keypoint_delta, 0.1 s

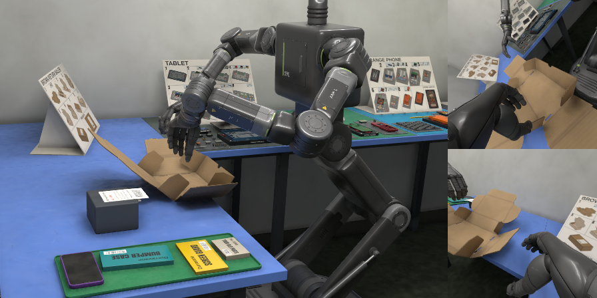R -137 523 2018, 6 87 -49, -86 -21 -47, 85, tips 15 -3 124, 21 97 125, 4 96 125, -12 97 122, -27 97 106. L -86 481 1604, -11 99 1, 23 3 -97, 34, tips 15 -23 124, 21 -71 125, 4 -71 125, -12 -72 122, -28 -74 109. Base. Camera 623, 1 28 96, 100 -4 0

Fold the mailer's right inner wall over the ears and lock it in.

R500500500504501502496499498t500500500i500500500m500500500r500500500l500500500 L499509500504500495500500503t500500500i500500500m500500500r500500500l500500500 B500500500
